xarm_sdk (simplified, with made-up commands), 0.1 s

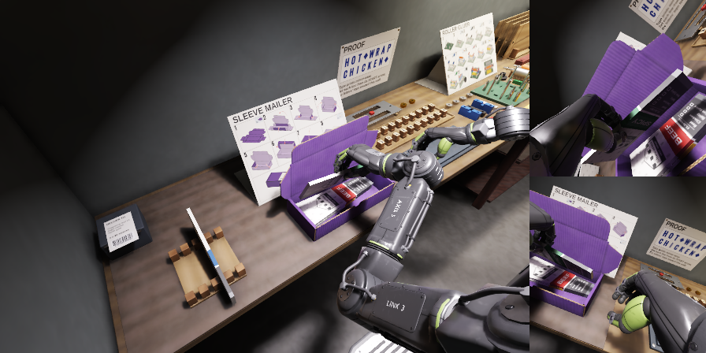R 430 -251 942, 16 34 -93, 99 -5 16, 22, tips 15 28 124, 21 65 125, 4 65 126, -13 66 121, -27 68 109. L 504 -23 956, 45 29 -85, -89 15 -42, 5, tips 15 -35 124, 21 -54 126, 4 -54 126, -12 -55 121, -28 -50 110. Base. Camera 116 441 1495, 64 -34 -69, -52 -85 -7
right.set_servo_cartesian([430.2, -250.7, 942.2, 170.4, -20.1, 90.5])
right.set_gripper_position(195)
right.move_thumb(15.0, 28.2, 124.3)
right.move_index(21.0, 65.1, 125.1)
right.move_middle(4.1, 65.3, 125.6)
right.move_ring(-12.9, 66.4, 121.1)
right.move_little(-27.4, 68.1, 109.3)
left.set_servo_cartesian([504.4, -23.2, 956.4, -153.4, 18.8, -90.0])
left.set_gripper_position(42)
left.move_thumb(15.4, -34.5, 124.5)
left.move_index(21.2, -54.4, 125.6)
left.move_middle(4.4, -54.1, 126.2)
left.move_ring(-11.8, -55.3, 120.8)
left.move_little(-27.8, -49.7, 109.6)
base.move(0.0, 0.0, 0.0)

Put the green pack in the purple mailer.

right.set_servo_cartesian([430.2, -250.5, 942.2, 170.4, -20.1, 90.4])
right.set_gripper_position(196)
right.move_thumb(15.4, 27.9, 124.1)
right.move_index(21.0, 65.3, 125.1)
right.move_middle(4.1, 64.7, 125.2)
right.move_ring(-12.9, 66.3, 121.1)
right.move_little(-27.5, 67.6, 109.3)
left.set_servo_cartesian([513.1, -23.3, 927.8, -149.2, 18.6, -86.2])
left.set_gripper_position(0)
left.move_thumb(15.4, -52.6, 118.5)
left.move_index(20.3, -43.6, 122.0)
left.move_middle(4.5, -47.2, 122.3)
left.move_ring(-12.5, -54.6, 120.8)
left.move_little(-27.8, -49.6, 109.6)
base.move(-0.1, -0.1, 0.0)
